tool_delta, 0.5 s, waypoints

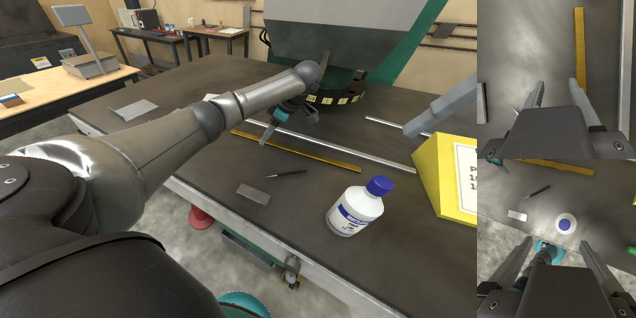R 263 130 158, -9 96 25, 94 16 -29, 80. L 93 368 455, -30 94 18, 41 -4 91, 42. Camera 446, 0 72 69, 100 0 0

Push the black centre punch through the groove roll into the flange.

R500500500 L391456496523496448492
